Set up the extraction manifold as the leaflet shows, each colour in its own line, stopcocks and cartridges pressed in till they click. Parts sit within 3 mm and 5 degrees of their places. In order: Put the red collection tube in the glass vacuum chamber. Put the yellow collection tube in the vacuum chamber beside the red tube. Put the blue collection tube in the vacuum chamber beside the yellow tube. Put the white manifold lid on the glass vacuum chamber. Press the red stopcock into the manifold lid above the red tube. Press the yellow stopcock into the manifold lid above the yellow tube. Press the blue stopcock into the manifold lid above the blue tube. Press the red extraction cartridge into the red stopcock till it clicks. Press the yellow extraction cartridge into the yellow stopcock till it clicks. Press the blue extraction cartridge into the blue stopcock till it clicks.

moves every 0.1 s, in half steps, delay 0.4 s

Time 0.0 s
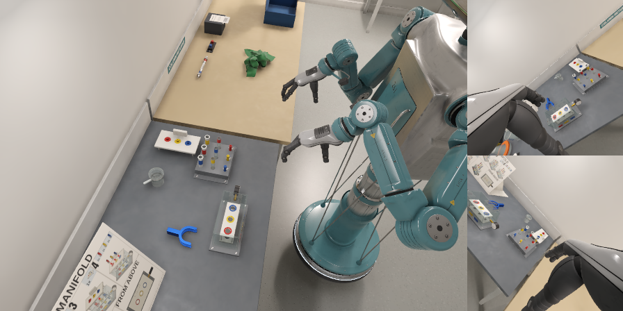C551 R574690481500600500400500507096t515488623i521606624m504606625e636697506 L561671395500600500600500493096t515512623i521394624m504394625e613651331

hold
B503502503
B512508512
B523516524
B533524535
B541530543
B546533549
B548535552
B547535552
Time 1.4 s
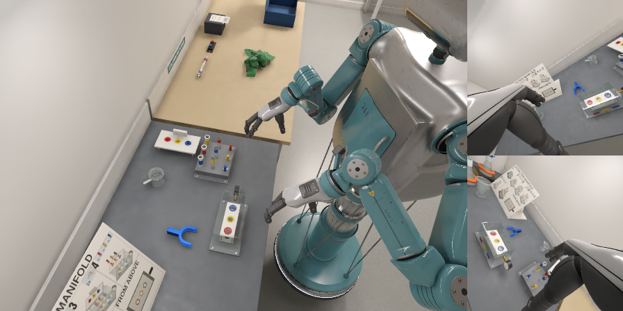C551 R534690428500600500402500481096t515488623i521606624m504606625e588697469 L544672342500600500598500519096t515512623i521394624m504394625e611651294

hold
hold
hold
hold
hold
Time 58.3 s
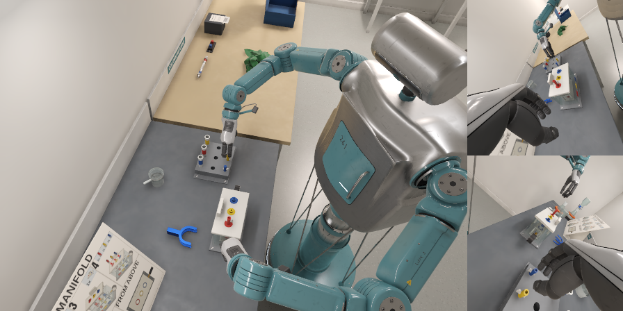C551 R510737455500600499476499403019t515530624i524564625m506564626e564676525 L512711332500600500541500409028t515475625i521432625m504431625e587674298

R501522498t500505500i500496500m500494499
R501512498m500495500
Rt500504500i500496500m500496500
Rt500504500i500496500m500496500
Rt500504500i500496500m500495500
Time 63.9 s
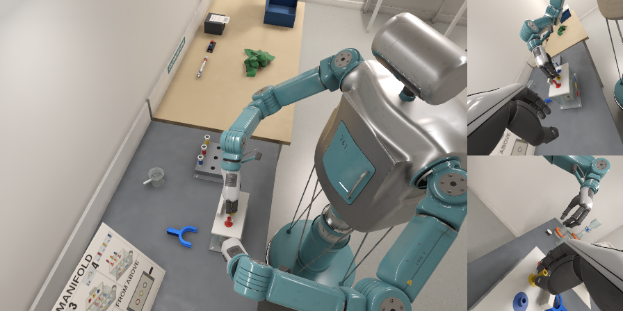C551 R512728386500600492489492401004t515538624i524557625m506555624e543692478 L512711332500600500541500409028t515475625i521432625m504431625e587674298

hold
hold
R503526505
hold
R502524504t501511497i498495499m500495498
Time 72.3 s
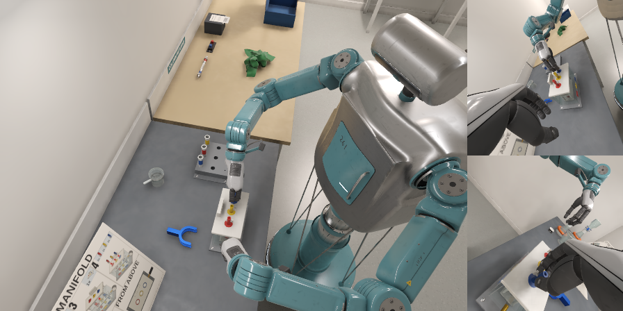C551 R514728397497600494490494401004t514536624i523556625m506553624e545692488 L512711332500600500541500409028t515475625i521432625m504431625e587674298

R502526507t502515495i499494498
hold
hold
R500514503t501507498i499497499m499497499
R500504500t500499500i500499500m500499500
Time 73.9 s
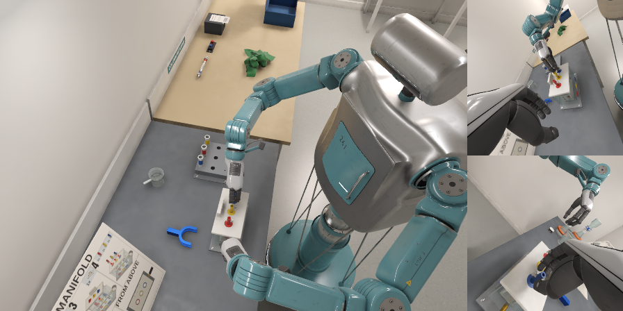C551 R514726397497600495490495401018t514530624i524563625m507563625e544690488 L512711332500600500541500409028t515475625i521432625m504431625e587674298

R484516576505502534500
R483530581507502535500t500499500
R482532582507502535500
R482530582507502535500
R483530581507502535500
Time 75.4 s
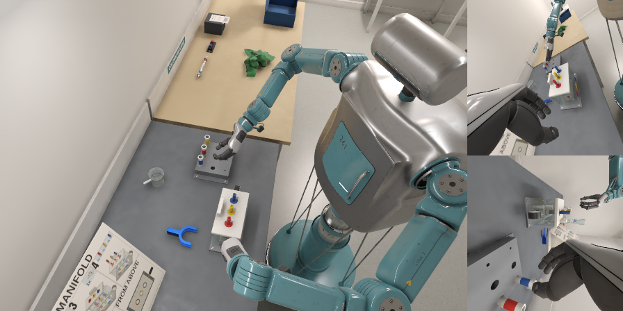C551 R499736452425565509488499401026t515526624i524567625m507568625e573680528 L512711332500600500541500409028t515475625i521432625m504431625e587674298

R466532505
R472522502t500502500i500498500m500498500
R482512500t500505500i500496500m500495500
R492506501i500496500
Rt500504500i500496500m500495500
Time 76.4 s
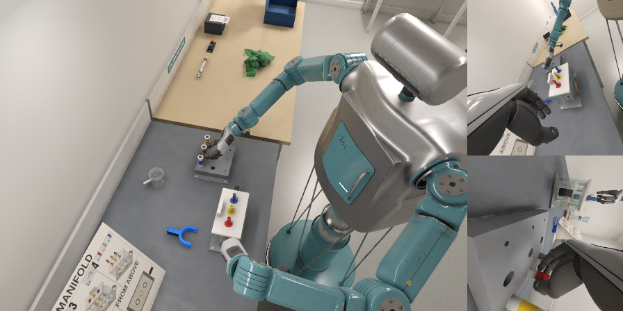C551 R486749462417554511488501401016t515531624i524562625m507562625e577690523 L512711332500600500541500409028t515475625i521432625m504431625e587674298

hold
Rt500507499i500498500m500498500
R499498502m500497499 L500498503t500495500i500502500m500503500
R500482500 L501488514t500493500i500504500m500505500
R498460499i499497499 L499474528i500504500m500505500
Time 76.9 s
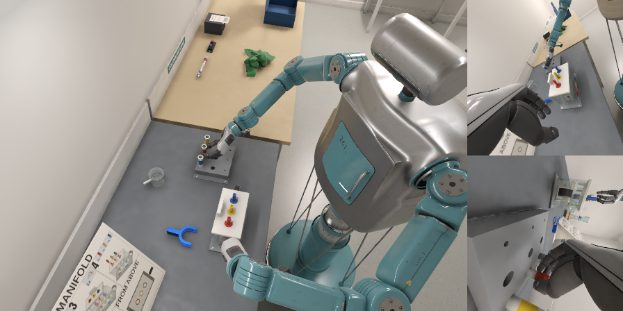C551 R486749462417555511487500401013t515532624i524560625m506560625e577690523 L512711332500600500541500409028t515475625i521432625m504431625e587674298

R498432499 L497458546t500495500i500504500m500505500
R502412494 L497446561t500495500i500504500m500505500
R509412471500494500500 L498444572t500495500i500505500m500505500
R516424445500490500500 L498450575t500495500i500505500m500506500
R523446422500486500500 L497460580t500495500i500505500m500506500
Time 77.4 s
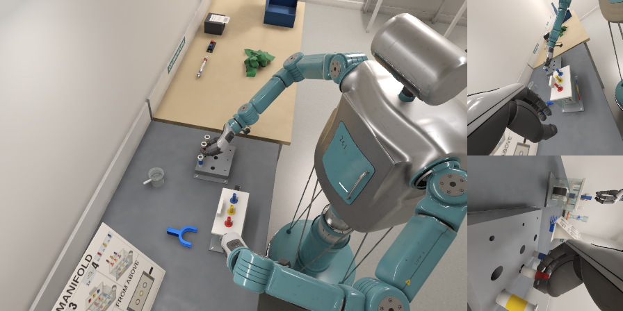C551 R486740462417554511487501401012t515533625i524560625m506560625e575684527 L512706338500600500541500409017t515468625i521436625m504437626e585673299

R528464407500482500500 L496468584t500495500i500505500m500506500
R529474400498480499500 L497476585t500495500i500505500m500506500
R529476400498482499500 L497482582t500495500i500505500
R529478400500482500500 L498492570t500498499i500502499m500501499
R529478400500480500500 L498498551t500493498i500504499m500502499
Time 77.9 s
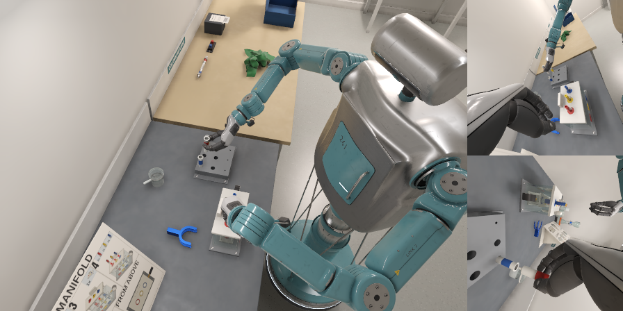C551 R490724449416554504495501400012t515533625i523560625m506560625e570676529 L511694356500600500541500409003t515462625i521443625m504444626e579670304

R529476400500480500500 L499498526t501487495i499508497m500504498
R529476400499482502500 L499500507t501487495m500505498
R529476400499482502500 L500500500t500496499i500503499m500501500
R529478400500482500500 Lt501497499
R527478402500482500500 Lt500498499i500502499
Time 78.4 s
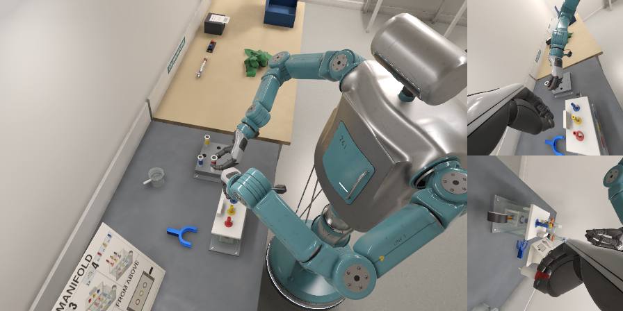C551 R498717421417555490513501401012t515533625i523560625m506560625e560683518 L510691374500600500541500409000t515457624i521447625m504449625e572669313

R529476403498482499500 Li500502499
R529476403498482499500 Lm500501499
R526480409500482500500
R518496434500486500500
R510510461500492500500
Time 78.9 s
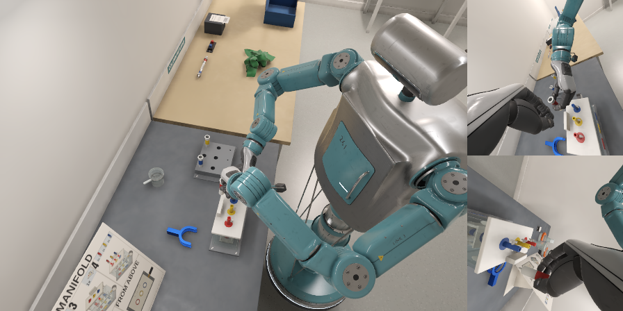C551 R505711394419554476529501404012t515533625i523560625m506560625e549689500 L510691375500600500541500409000t515457624i521447625m504450625e571669314

R506512484
hold
Lt501496499
hold
R500502500 L500504500
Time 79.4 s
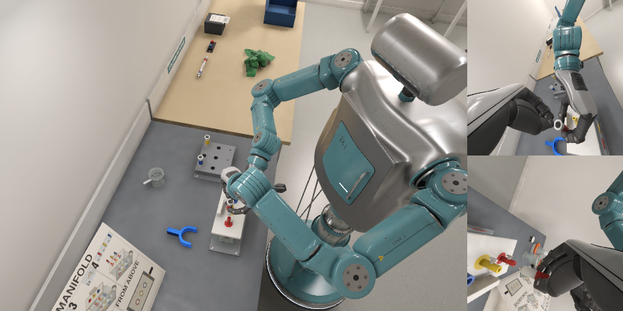C551 R511709376423554467540501408012t515533625i523560625m506560625e543690484 L510691375500600500541500409000t515457624i521447625m504450625e571669313

R500506500504500495500 L500518500i499503499
R500510500507500492500 L498534499500502500500
R498510499505500494500 L498538499
R498508499 L500534500i500503499
R500508500 L500524500t500497499
R502508501 L500518500i500502499
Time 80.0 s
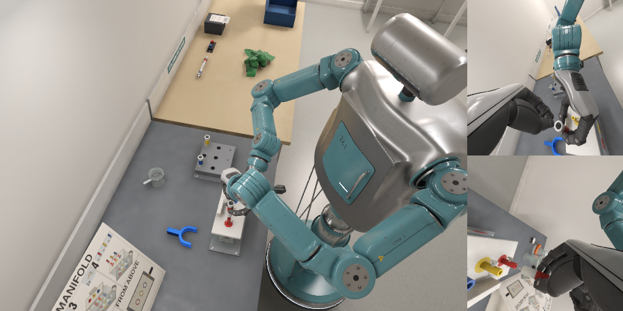C551 R511711376424557468540502408012t515533625i523560625m506560625e542690483 L510695375500600500540500408000t515457624i521446625m504450625e572671314

L500510500
hold
hold
R500504500498500499500 L500506500500498500500
R499504502498500496500 L501512498
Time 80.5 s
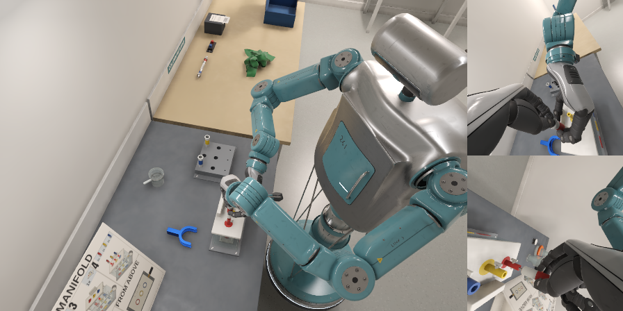C551 R511712375425558468540502408012t515533625i523560625m506560625e542690483 L510701375500600500540500408000t515457624i521446625m504450625e573674314

R497504500500500497500 L501514498t500496499i500503499
R497506500 L498514499e504500495
L498520499t501490497i499507498m500503499
R499506502 L501526498t502484494i499511496m500505498
R498508499 L501530498t502483493i499513495m501506497
R498508499 L501534496
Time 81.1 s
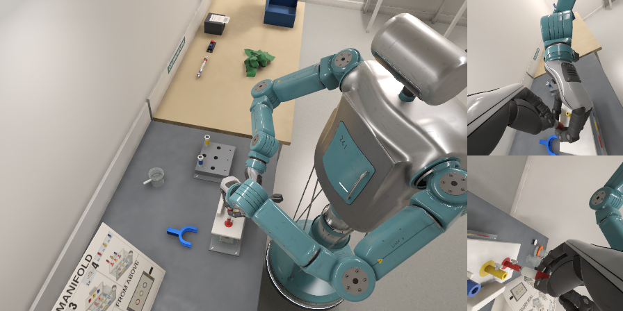C551 R511713375426559468540500409012t514533625i523560625m506560625e542690483 L510702375500600500541500409000t515457624i521446625m504450625e574675313

L501528496
Lm500504498
Li498510496
hold
hold
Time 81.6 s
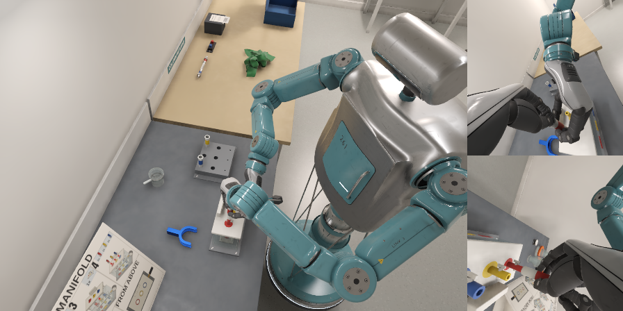C551 R511714376426559468540501409012t515532625i523560625m506559625e543690483 L510704375499600501541502409000t515454624i522449625m505451624e574675313

hold
R497502497
R495504496
hold
R496502499
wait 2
Rt501503499i500499500m500499500 L500514497
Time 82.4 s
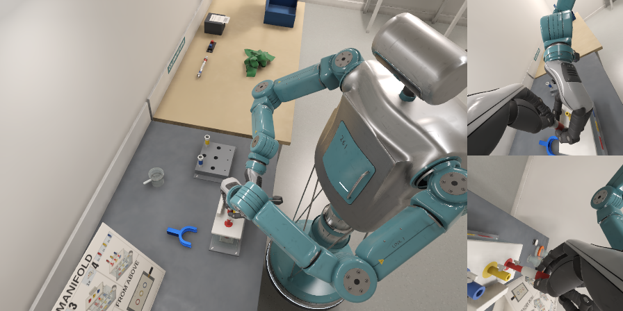C551 R511714375426559468540501409012t515532625i523560625m506559625e543691483 L510704375499600502541502409000t514455624i522449625m504452624e575675313

Rt499500500i500499500m500499500 L500502500
Rt500499500i500501500m500501500 L500490500
R498500499t500498500i500502500m500502500 L502478501t502485494i498510496
Rt500498500i500503500m500503500 L502470504
R503500500t500497500i500503500m500503500 L501470508t502486494
R516498506t501495500i500505500m500506500 L501476511i499510495
R531496516t501496500 L504482514
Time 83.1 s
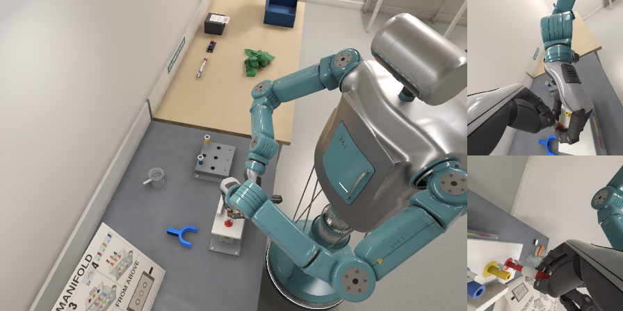C551 R510715375426559468540501409014t514531625i524560626m506560625e542691483 L510703375500600500541500409000t515454624i522448625m504451624e574674313

R535496533t501498500 L506484518i499511495
R528498551 L504486520t502484493i498512495
R505504573500504500500 L503490518t501492497i498507497m500502499
R481512589500510500500 L504490520t500500499i499502500m500499501
R475520595499516502500 L503488521
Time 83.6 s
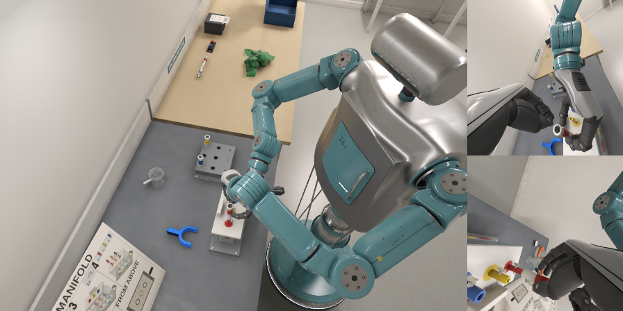C551 R515714378426559468540501409025t515526625i524566625m506566625e545692487 L511696377500600500540500409000t515454623i522447625m504451624e572671315

R477528597499520502500 L504488520i500502499
R480530596500522503500 L504490517i500502499
R480530596500522503500 L504490517t500498499
R480530596499522502500 L501494511
R480530596500522500500
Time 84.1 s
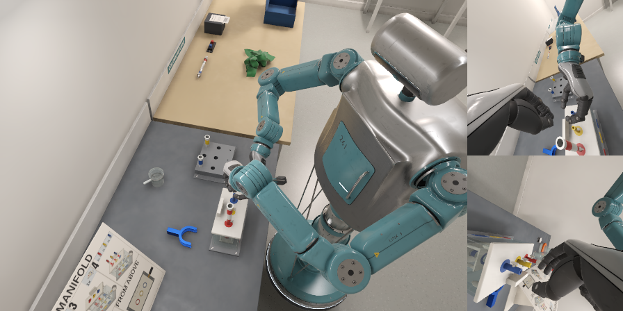C551 R514716397424559473534500406026t515526625i524567625m506567625e551689503 L512693382500600500540500409000t515456623i521446626m504450625e570670317

R480530596502522501500 L500500500
R480530596500522503500
R480530596500522503500e545476539
R480530596500524503500e541476533
R480530596500524503500e542482528
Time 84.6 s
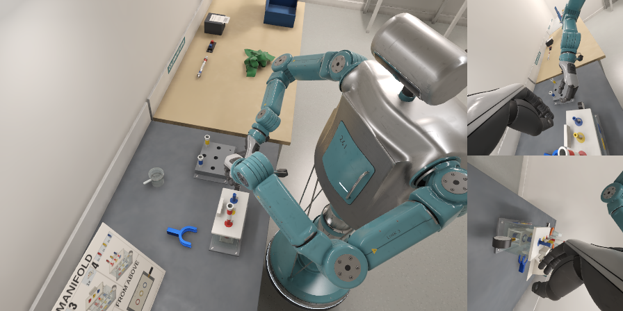C551 R508724424419558488515500401026t515526625i524567625m506567625e565685520 L512691386500600500541500409000t515456623i522446626m504450625e569669318

R480530596502522501500e541486523
R481530595502522501500
R478532592500522503500
R474538576500518503500
R468542555500512500500
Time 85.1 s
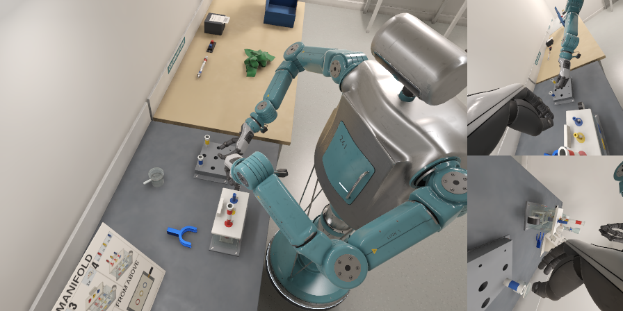C551 R503732451417556505494500400026t515526625i524567625m506567625e577678531 L512691386500600500541500409000t515456623i522446626m504450625e569669318

R465544531500506500500
R464542517
R469532508 Lm500500499
R475522505t500505500i500497500m500497500
R482512503t500507500i500495500m500495500
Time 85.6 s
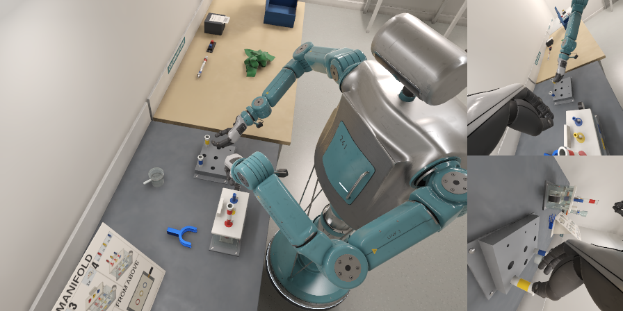C551 R496741473419555519478500402026t515526625i524567625m506567625e586680532 L513691386500600500541500409000t515456623i522446626m504450625e569669318

R490506502t500507500i500495500m500495500
R496502502t500506500i500494500m500495500 Lm500501500
Rt500506500i500494500m500495500
Rt500500499i500499500m500494500
Rt500505498i500498499m500499499 Lt500498500
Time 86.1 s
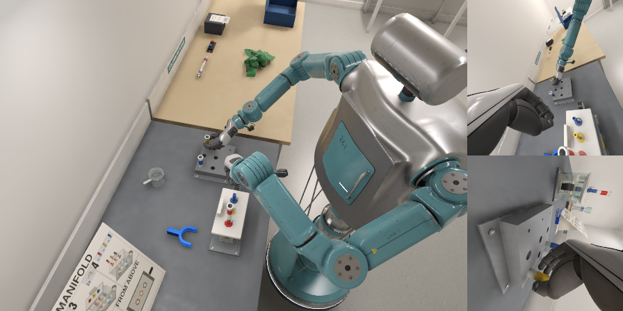C551 R489749475419555519477500403020t515530625i524565626m506565625e583687527 L512691386500600500541500409000t515456623i522446626m504450624e569669318

Rt501508497i499498498m500499498
hold
Ri499496499m500497499
Rt500506499
hold
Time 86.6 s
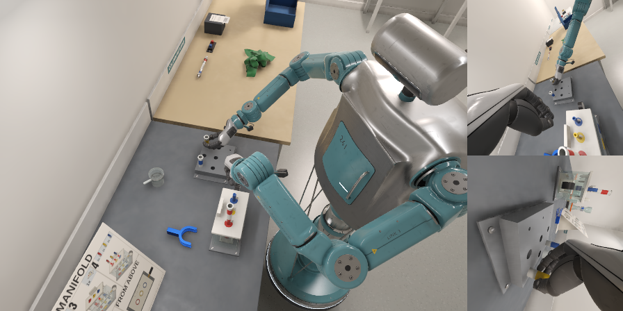C551 R488749475419555519477500403013t515532625i524561626m506559626e583687527 L512691386500600500541500409000t515456623i522446626m504451625e569669318

hold
R502500501
R503500500
hold
hold
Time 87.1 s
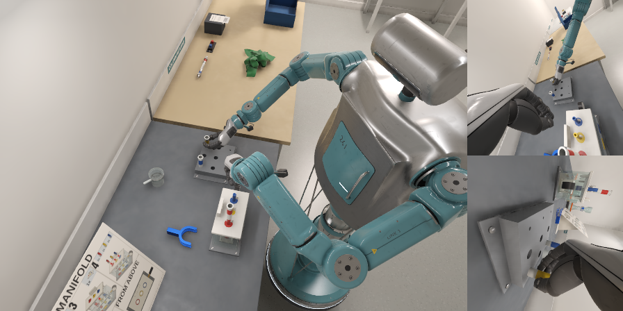C551 R488749476419555519477500403012t515534625i523561626m507560625e583687527 L512691386500600500541500409000t515456624i522446626m504451625e569669318

hold
R500480500
R500456500
R500426500
R501406496
